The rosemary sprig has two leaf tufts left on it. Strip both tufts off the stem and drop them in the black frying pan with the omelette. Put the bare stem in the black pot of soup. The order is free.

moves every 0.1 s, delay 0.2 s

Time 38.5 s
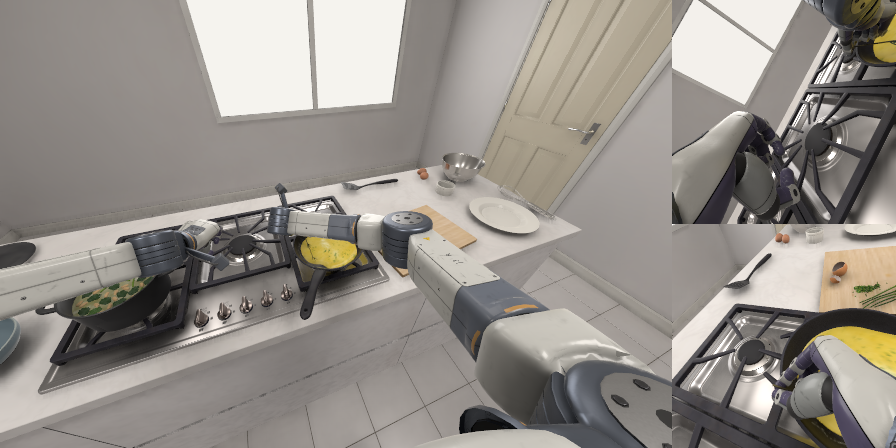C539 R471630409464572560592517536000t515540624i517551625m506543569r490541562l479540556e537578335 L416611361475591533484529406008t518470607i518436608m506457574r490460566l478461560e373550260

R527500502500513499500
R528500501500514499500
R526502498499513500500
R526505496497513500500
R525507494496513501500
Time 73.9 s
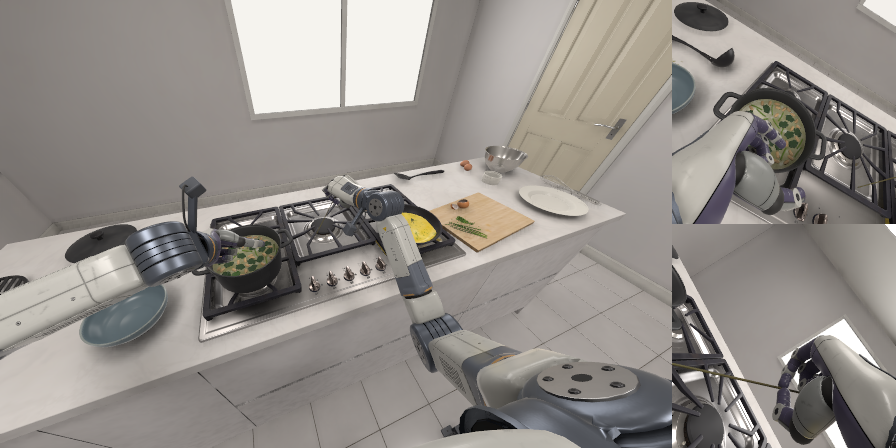C539 R498599404475572565431440540000t516536606i520548607m506545563r490543556l478542551e555625303 L449593348559560554580468449036t515489625i515418625m506457574r490460566l478461560e375570261

B501562500
B501558499
B501554499
B501549500
B501543500
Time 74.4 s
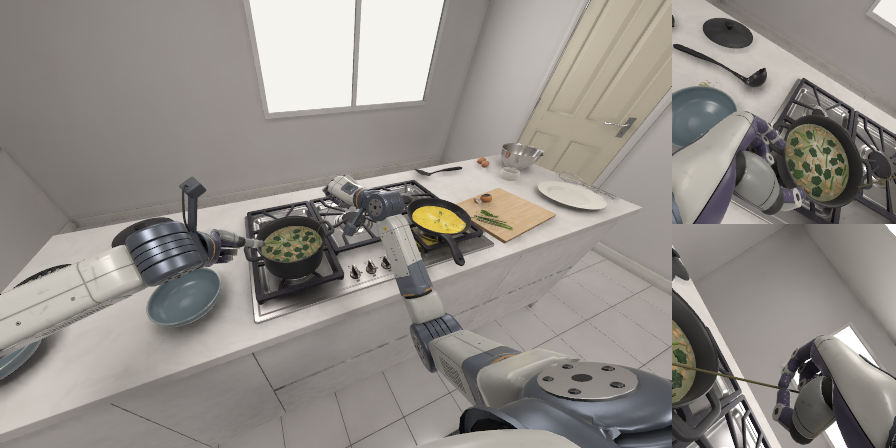C539 R498599404475572565431440541000t516536606i520548607m506545563r490543556l478542551e555625303 L449593348559560554580468449036t515489625i515418625m506457574r490460566l478461560e375570261

B500537500
B500530500
B501523500
B501516500
B500508500
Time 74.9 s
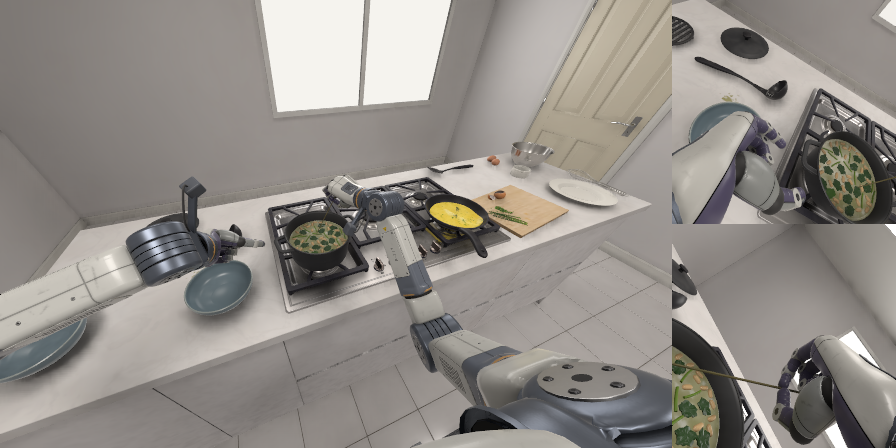C539 R498599404475572565431440540000t516536606i520548607m506545563r490543556l478542551e555625304 L449593348559560554580468449036t515489625i515418625m506457574r490460566l478461560e375570261

hold
hold
R501508500
R498518499
R495529498
